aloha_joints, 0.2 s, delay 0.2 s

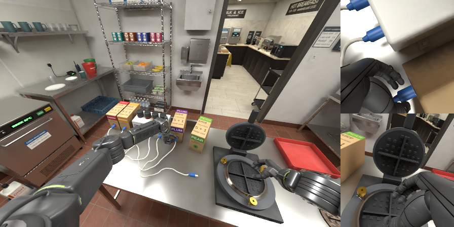R joints 60 83 -80 133 36 -51 96, 451 -263 203, 13 37 -92, 94 -34 0, 32, tips 13 17 104, 19 62 106, 5 62 105, -8 34 55, -17 33 50. L joints 60 23 -73 53 73 -60 132, 650 123 61, 31 -75 -58, 7 -59 80, 29, tips 13 -19 104, 22 -60 106, 7 -61 105, -8 -35 49, -19 -34 45. Torso joints 848. Base. Camera 139 21 682, 77 20 -61, 25 -97 0
[1.044, 0.408, -1.269, 0.932, 1.271, -1.042, 2.296, 0.36, 0.013, -0.019, 0.104, 0.022, -0.060, 0.106, 0.007, -0.061, 0.105, -0.008, -0.035, 0.049, -0.019, -0.034, 0.045, 1.053, 1.441, -1.400, 2.324, 0.631, -0.897, 1.680, 0.40, 0.013, 0.017, 0.104, 0.019, 0.062, 0.106, 0.005, 0.062, 0.105, -0.008, 0.034, 0.055, -0.017, 0.033, 0.050, 0.848, 0.000, 0.000, 0.000]

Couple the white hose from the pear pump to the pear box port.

[1.068, 0.570, -1.292, 1.187, 1.278, -1.090, 2.395, 0.42, 0.012, -0.016, 0.104, 0.020, -0.062, 0.105, 0.005, -0.062, 0.105, -0.008, -0.034, 0.054, -0.018, -0.033, 0.048, 1.053, 1.442, -1.399, 2.326, 0.631, -0.898, 1.680, 0.40, 0.012, 0.016, 0.104, 0.019, 0.062, 0.106, 0.005, 0.062, 0.105, -0.008, 0.034, 0.055, -0.017, 0.033, 0.050, 0.847, 0.000, 0.000, 0.000]
